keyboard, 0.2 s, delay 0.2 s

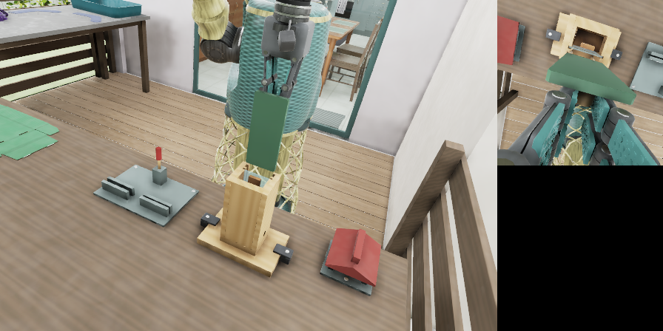R 86 236 601, 0 100 0, -91 0 42, 16. Camera 1413, 7 56 82, 99 -12 0

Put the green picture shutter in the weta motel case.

> f7 s1 x16
